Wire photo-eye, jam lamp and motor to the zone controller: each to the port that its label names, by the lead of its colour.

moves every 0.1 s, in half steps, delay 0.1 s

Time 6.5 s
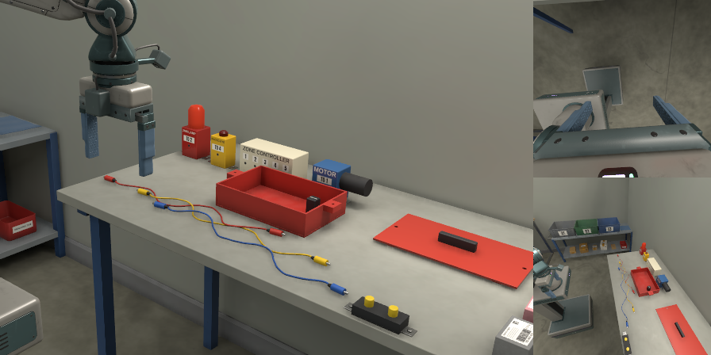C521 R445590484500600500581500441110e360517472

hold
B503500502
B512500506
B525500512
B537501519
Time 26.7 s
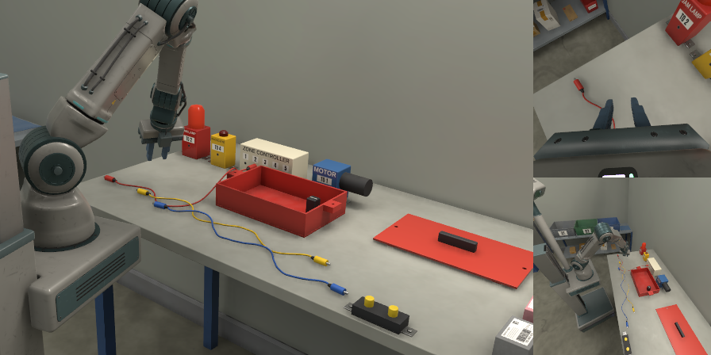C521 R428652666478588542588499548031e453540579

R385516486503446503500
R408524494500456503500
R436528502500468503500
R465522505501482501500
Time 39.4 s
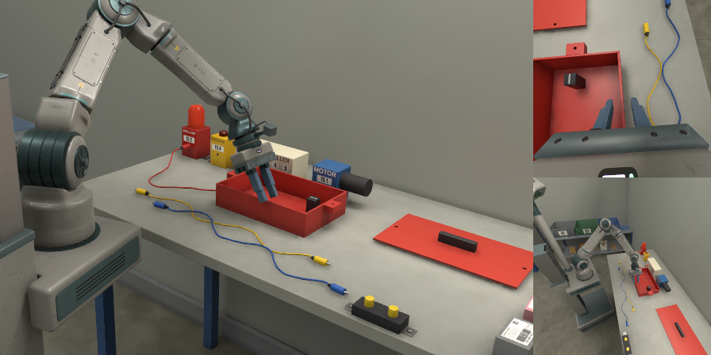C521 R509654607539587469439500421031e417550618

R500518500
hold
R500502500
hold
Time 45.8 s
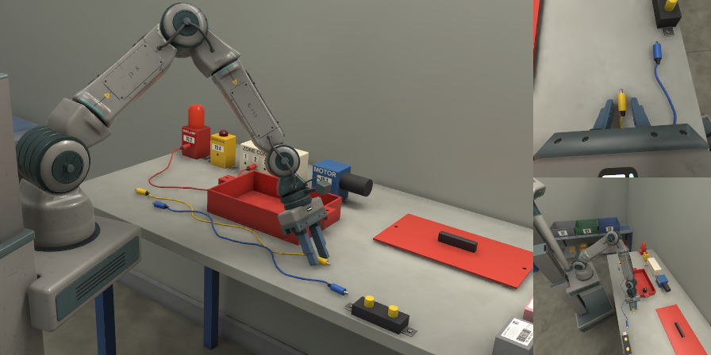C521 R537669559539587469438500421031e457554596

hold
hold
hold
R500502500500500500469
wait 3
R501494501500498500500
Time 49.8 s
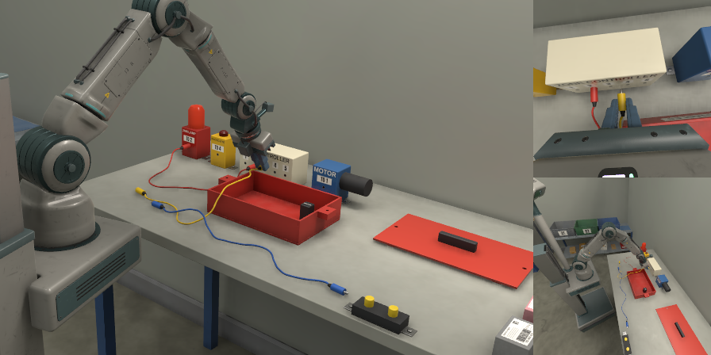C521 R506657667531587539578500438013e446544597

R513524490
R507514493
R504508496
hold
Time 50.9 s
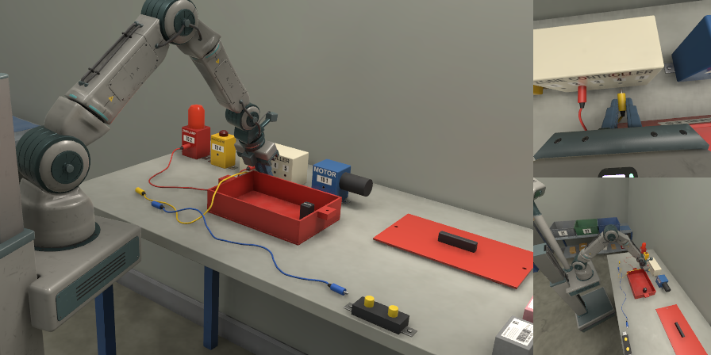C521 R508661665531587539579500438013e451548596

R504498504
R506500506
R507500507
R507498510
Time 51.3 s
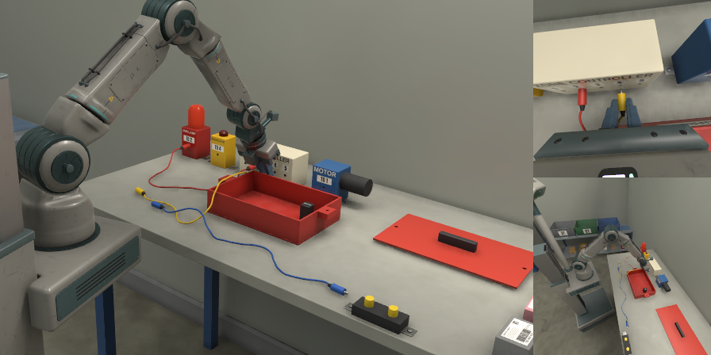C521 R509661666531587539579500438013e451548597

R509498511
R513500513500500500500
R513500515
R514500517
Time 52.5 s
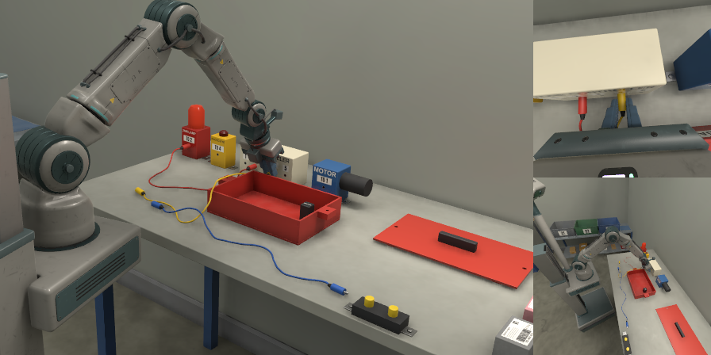C521 R512661669530587539579500439013e452550598

hold
hold
R500498497500500500518
hold
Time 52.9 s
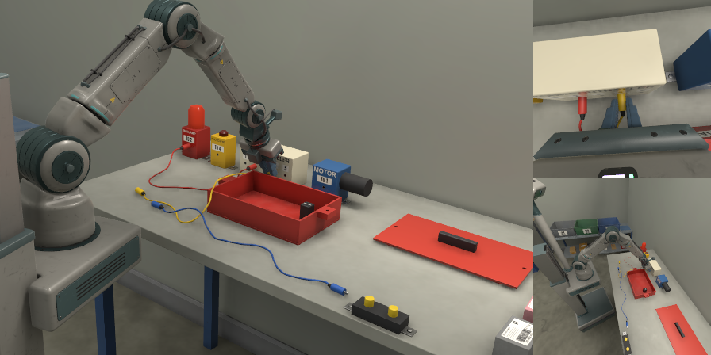C521 R512661669530587539579500439013e452550598

hold
R497500500
R494494497500498500500
R490478490500494500500
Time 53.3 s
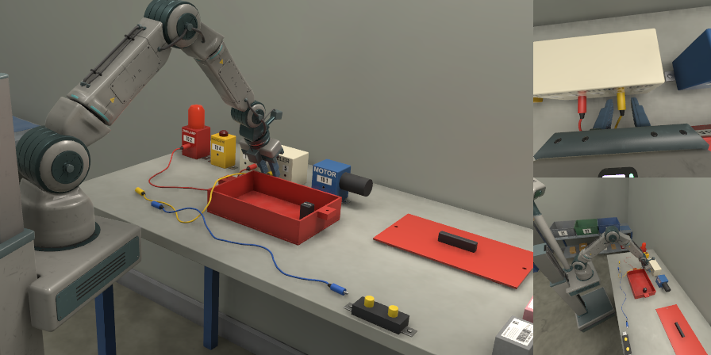C521 R511661669530587539579500439031e452550598

R474458478500486500500
R450438465500474500500
R417442459500460500500
R388466458500448500500
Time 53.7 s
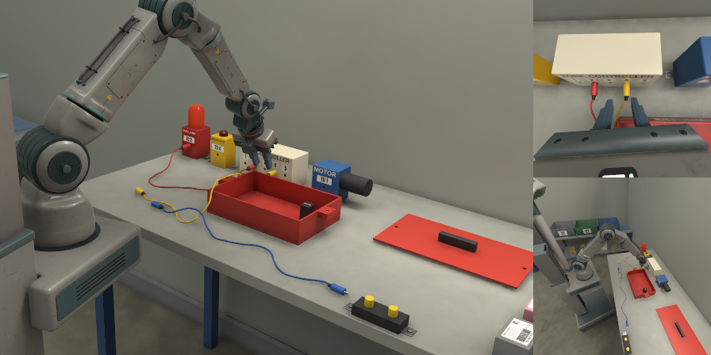C521 R504651663525587543587500450031e451543589

R368488461500440500500
R361498463501438501500
R358500463501438501500
R361500463501438501500
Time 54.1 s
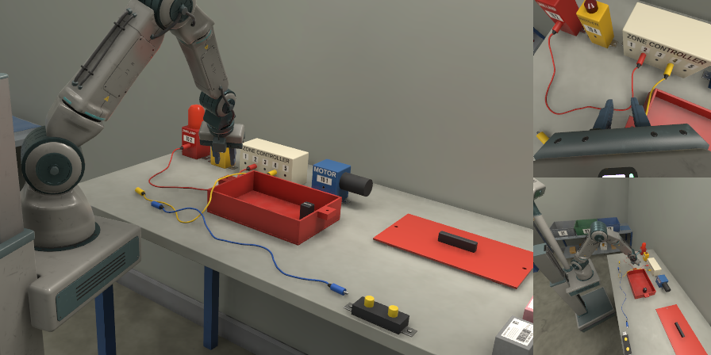C521 R476649655505587549600500490031e452535570

R359500461500438500500
R361502460500438500500
R365510464501442501500
R375520471501448501500
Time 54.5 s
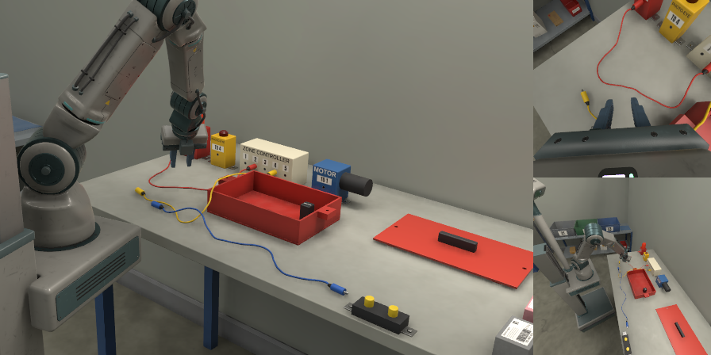C521 R447649646484587547594499534031e454534560

R395532482499456501500
R418544493499468501500
R446542501500482503500
R470528502500490500500
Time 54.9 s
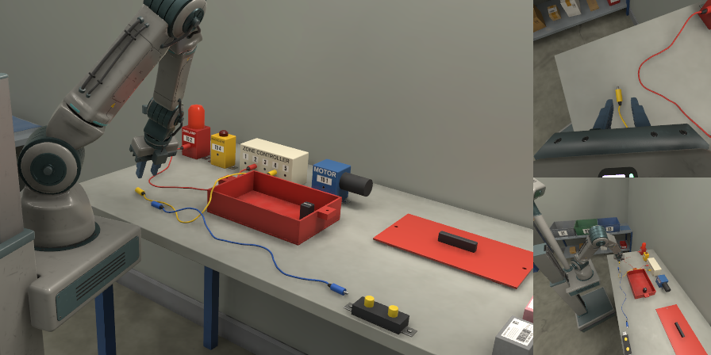C521 R427657643471587540581500559031e458537564

R487514502500496500500
R496508501
R499504501
hold
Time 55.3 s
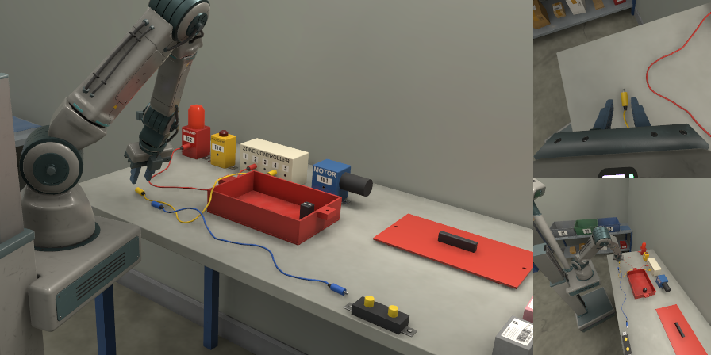C521 R424660644469587539579500561031e459540569

hold
hold
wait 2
R500506503500498500500
R502514507
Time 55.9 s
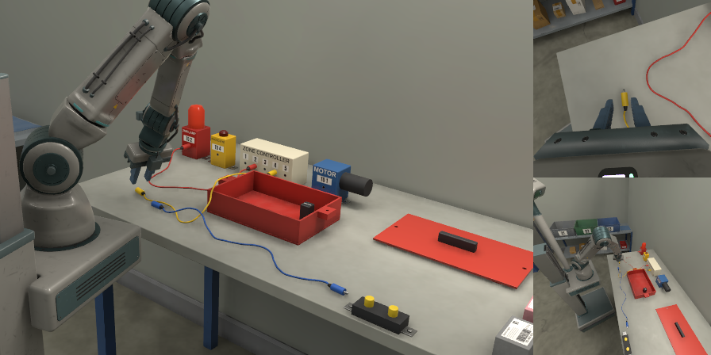C521 R424660644469587539579500561031e459540569

R502526510
R499534510500498500500
R499536507
R500532503
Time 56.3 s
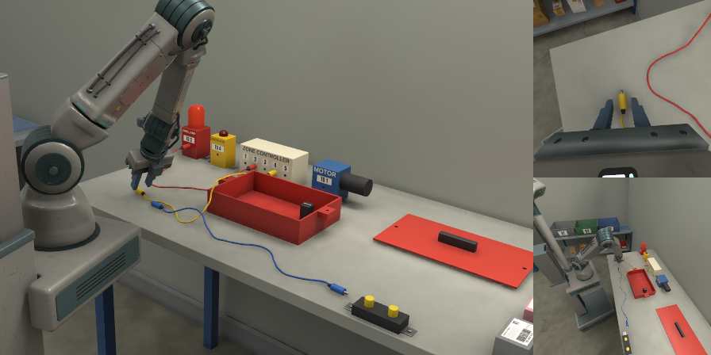C521 R424666646469587539578500563031e461543574

R500520500
R500510500
R500504500
R500504500
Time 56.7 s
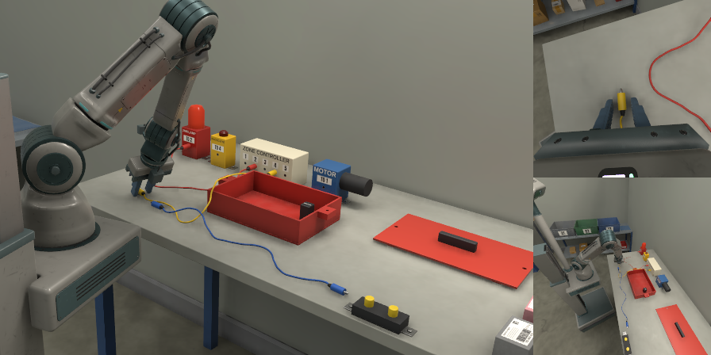C521 R424670646469587539578500563031e463546578

hold
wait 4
R500502500500500500469
hold
hold
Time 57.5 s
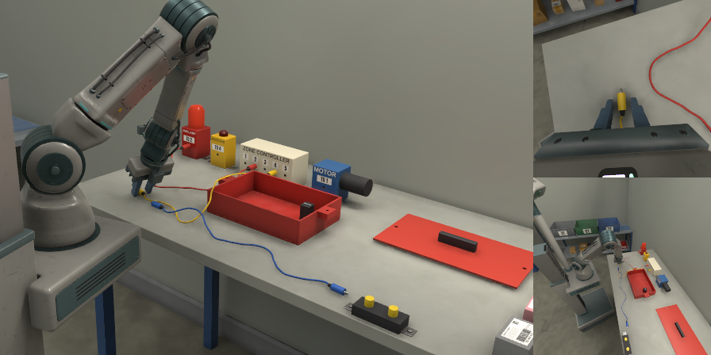C521 R424670646469587539578500563016e463547578

hold
R501492501500504500500
R501476501500508500500
R509452508500518500500
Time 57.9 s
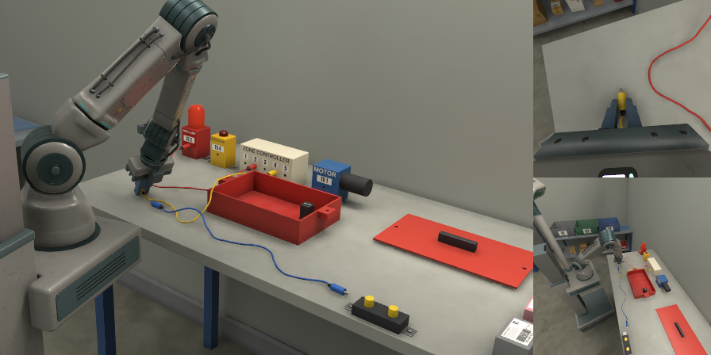C521 R424669646469587540579500561014e463546578

R520428525500534500500
R538432547497550500500
R555460573497560500500
R565486588500564500500
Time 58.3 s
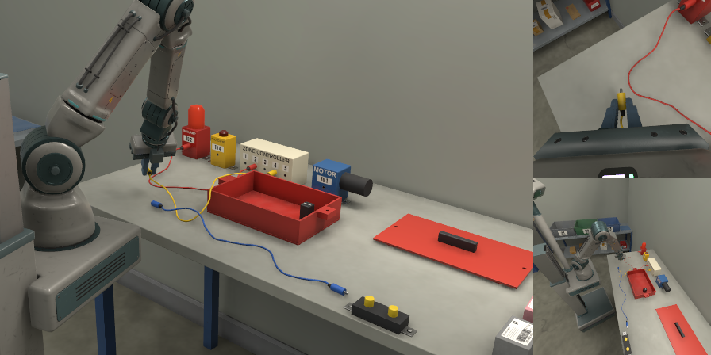C521 R430656653482587546593500537014e452536574

R569496589500564500500
R569498584499562499500
R568500582499560499500
R566500581500560497500
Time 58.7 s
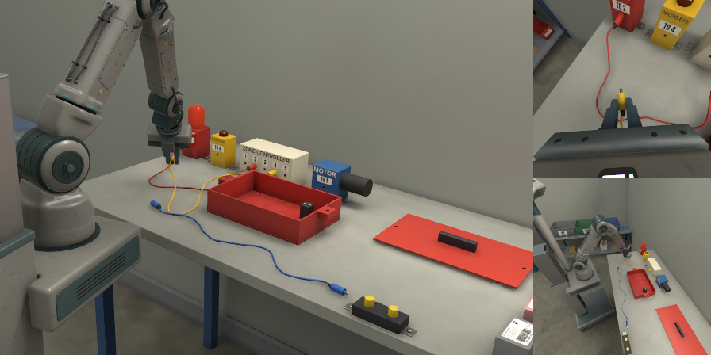C521 R444655672504587549600501491014e436534589

R569506584500562497500
R569512584500562497500
R562524574500550497500
R549530559500534497500
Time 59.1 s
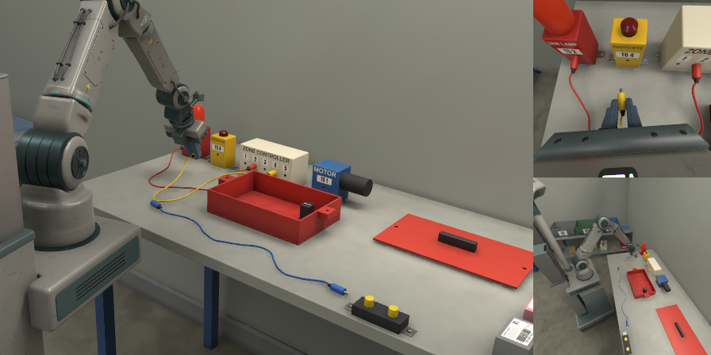C521 R458656689524587543586501450014e416541608

R533530535499520499500
R517522517
R509512506500504500500
hold
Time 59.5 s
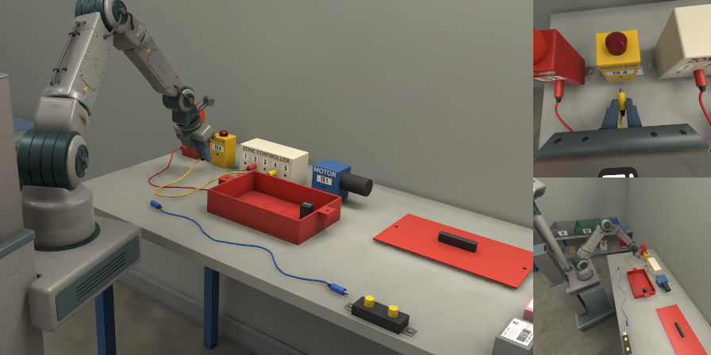C521 R464661696530587539579500439014e409551619

hold
R500502500
hold
hold
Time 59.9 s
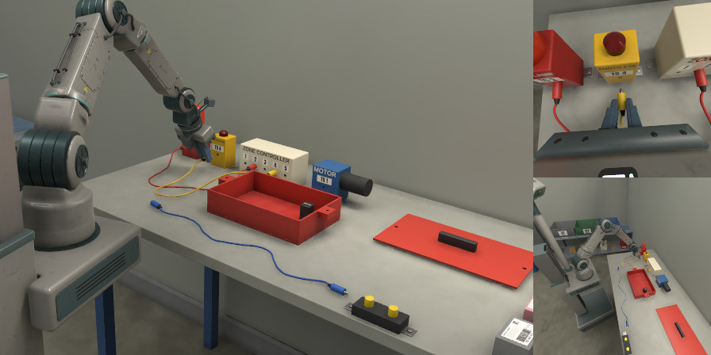C521 R464661696530587539579500438014e410551620

hold
R506498506501500499500
R512498514503500497500
R514500517
R514500517
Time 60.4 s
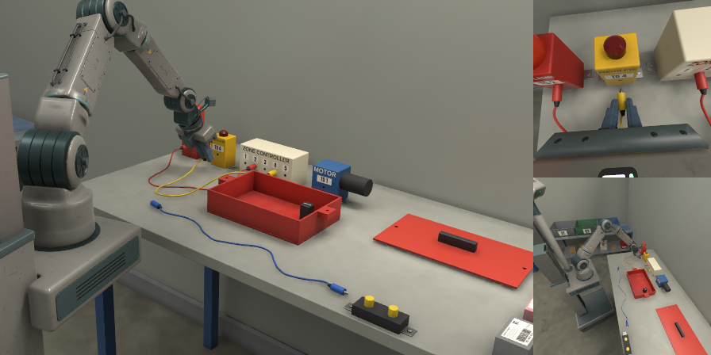C521 R466661698531586540579500439014e410552621

R512498514
R510500513
R509500514
R513500515
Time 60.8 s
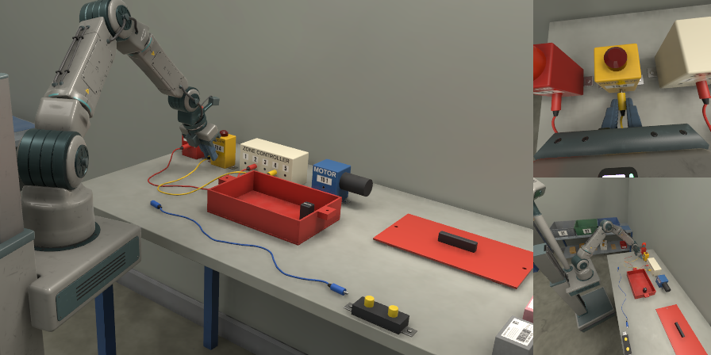C521 R468661701531586540579500439014e411554622

R513500515
R516500521
R516500521
R513500518
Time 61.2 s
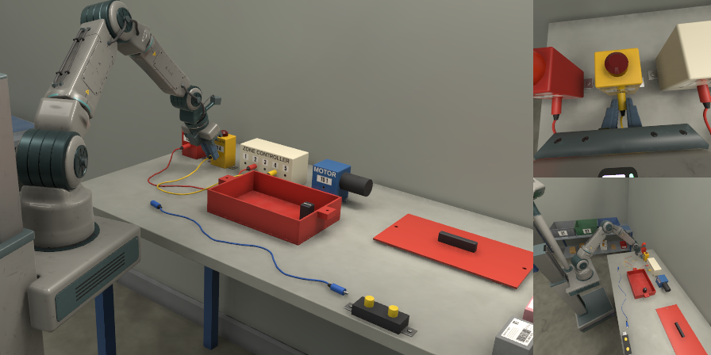C521 R469661702531587539579500438014e412556623

hold
hold
R507500510
R503500503
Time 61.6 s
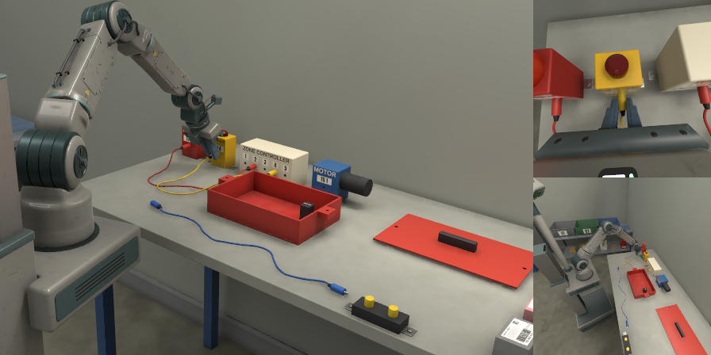C521 R469661702530587538579500438014e412557623

R499500499
R497500497
hold
hold
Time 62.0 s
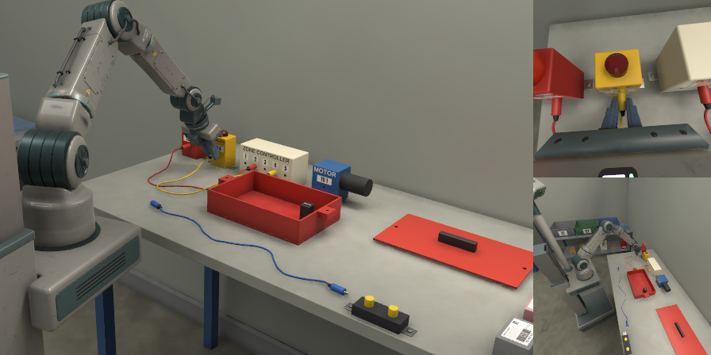C521 R469661702531586540579500439014e412555623

R500500497500500500517
hold
hold
hold
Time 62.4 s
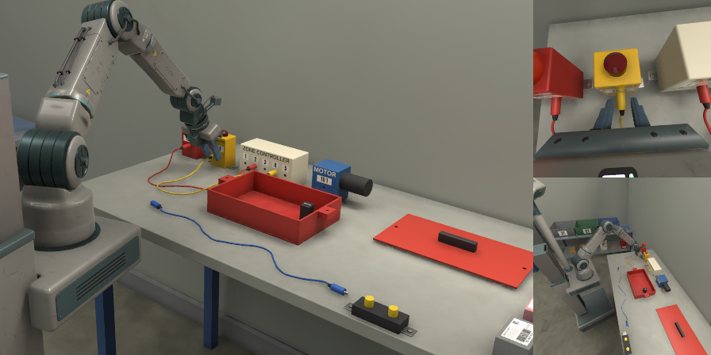C521 R469661702531586540579500439031e412555623

R497492497500502500500
R494476492500504500500
R491452478500512500500
R491426458500520500500
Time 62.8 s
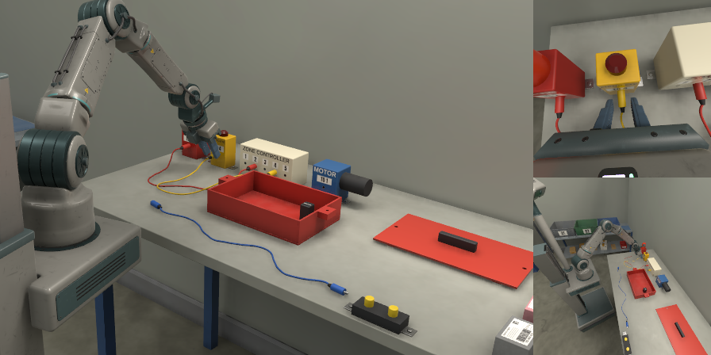C521 R468657701532586539577500437031e410554622

R500424431500526500500
R525444402499532499500
R548472382499536499500
R557492375500534500500
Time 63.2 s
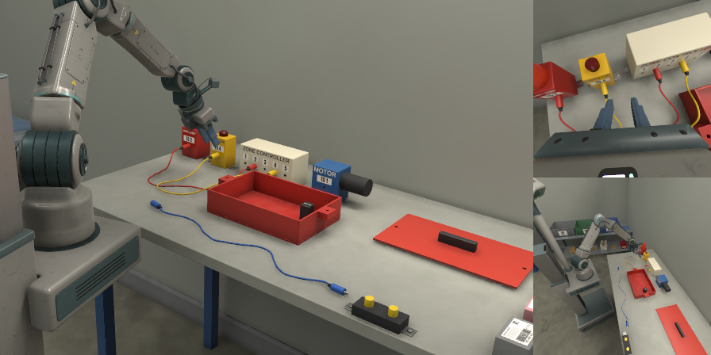C521 R470644684540586532563500422031e400544614

R562500373500532500500
R563504375500532500500
R562504376497532500500
R560504375497532500500
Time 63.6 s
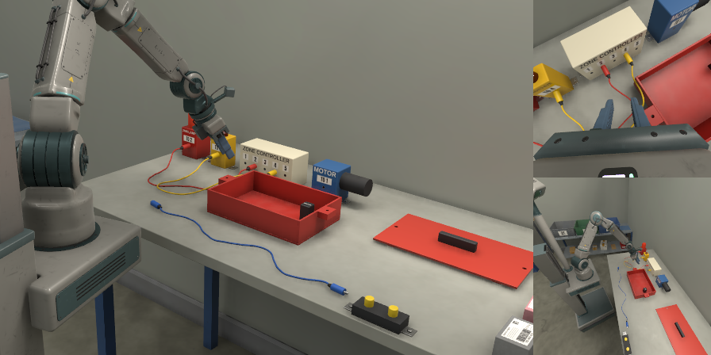C521 R483644657546586522543501410031e401537607

R560502375500532500500
R560504375500534500500
R560504375499534501500
R559504376499532501500
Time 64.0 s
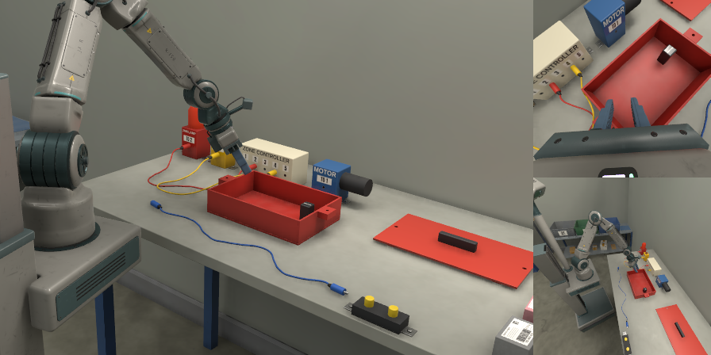C521 R496645631549586510520501402031e407534602

R559502373499532499500
R559504373499532499500
R557504375500532500500
R557504375500532500500
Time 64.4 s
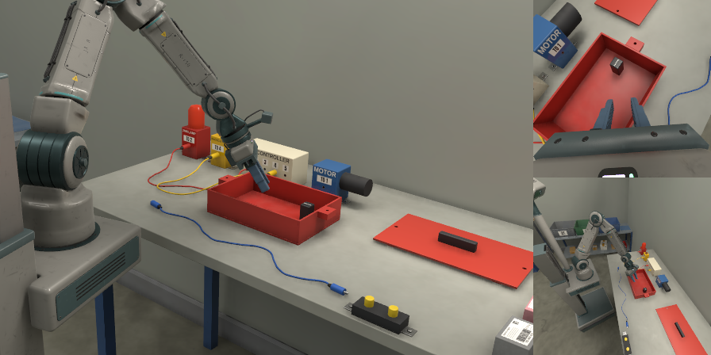C521 R508646604550586498496500400031e416533598

R557502375499532501500
R556504376499532501500
R557504375500532500500
R557504375500532500500
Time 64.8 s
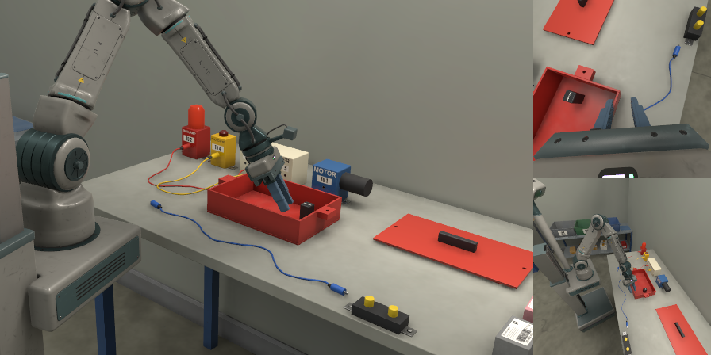C521 R520647577548587487473500404031e429533593

R556504376500532500500
R556504376500532500500
R555510380500532500500
R552518389500530500500
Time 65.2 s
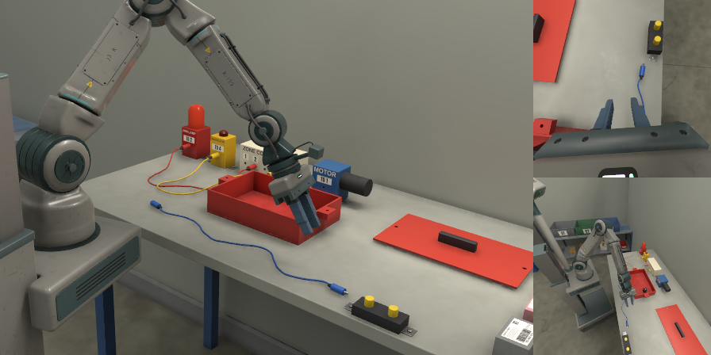C521 R532648551543587476451500413031e444537587

R545532410500526500500
R536544434500524500500
R523544459499518499500
R512530481
